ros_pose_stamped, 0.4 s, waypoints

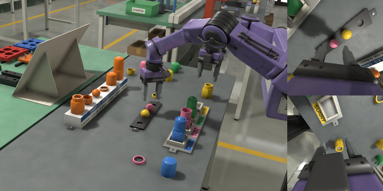R 357 -197 129, 0 2 -100, 95 -31 0, 65. L 564 14 79, -1 1 -100, 80 59 0, 52. Base. Camera 318 1276 682, 19 -88 -42, -96 -25 9
right_pose: {position: {x: 0.3573, y: -0.1973, z: 0.1290}, orientation: {x: -0.808, y: -0.589, z: -0.005, w: 0.006}}
right_gripper: {position: 0.0654}
left_pose: {position: {x: 0.5638, y: 0.0139, z: 0.0792}, orientation: {x: -0.450, y: -0.893, z: -0.001, w: 0.005}}
left_gripper: {position: 0.0516}
base: {forward: 0.0000, left: 0.0000, turn_left: 0.000}

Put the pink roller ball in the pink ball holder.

right_pose: {position: {x: 0.3454, y: -0.2647, z: 0.0948}, orientation: {x: -0.829, y: -0.560, z: 0.003, w: 0.002}}
left_pose: {position: {x: 0.5657, y: 0.0069, z: 0.0691}, orientation: {x: -0.446, y: -0.895, z: 0.002, w: -0.001}}
base: {forward: 0.0003, left: 0.0000, turn_left: -0.001}
